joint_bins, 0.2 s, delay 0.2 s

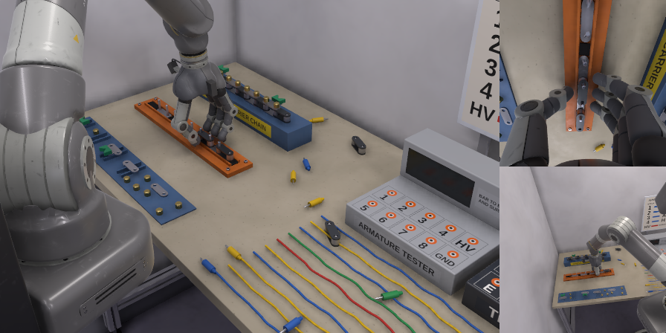R joints -40 45 -22 96 8 47 11, 610 231 843, 6 -2 -100, 97 -24 7, 33, tips 0 -29 176, 30 26 178, 0 28 178, -30 26 178. Torso joints 748. Camera -289 -621 1557, 65 52 -55, 61 -79 -3

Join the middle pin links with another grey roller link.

134 121 123 120 118 148 123 62 128 128 128 128 128 128 128 128 128 128 128 128 128
